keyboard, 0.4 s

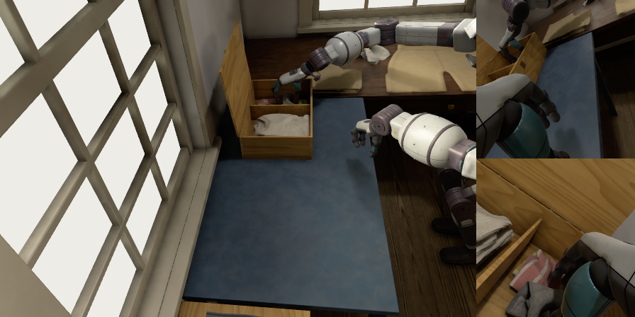R 109 1092 1609, -20 98 2, -97 -20 13, 54, tips 21 21 153, 30 94 154, 6 95 155. L 388 1047 1150, 0 100 0, 35 0 -94, 50, tips 21 -23 153, 30 -94 154, 5 -93 154. Base. Camera 1156, -8 67 74, 99 11 0

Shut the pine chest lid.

R> a1 r17 l4
